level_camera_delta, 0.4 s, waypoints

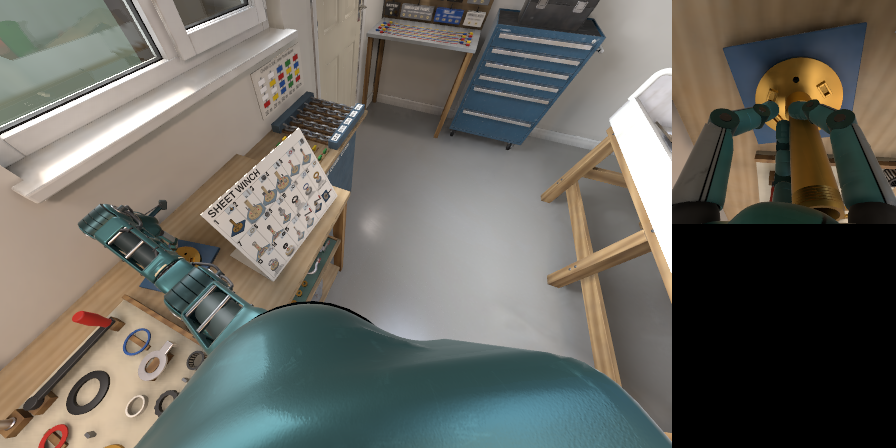R -528 619 324, -1 100 1, 64 1 -77, 13, tips 0 -15 153, 13 7 152, -12 7 152. Base. Camera 705, 0 83 56, 100 0 0

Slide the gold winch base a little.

R511501489500500499501t500500500i500500500m498501501 B500500500
